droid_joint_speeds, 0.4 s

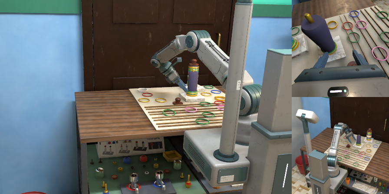R joints -17 56 0 65 -39 86 -48, 655 42 92, -14 -69 -71, -98 21 -1, 80. Torso joints 444. Base. Camera -997 682 599, 92 -23 -31, -23 -97 3

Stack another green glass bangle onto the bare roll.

[-0.01, -0.29, -0.02, 0.53, 0.56, 0.21, 0.79, 0.28, 0.000, 0.000, 0.000, 0.000]
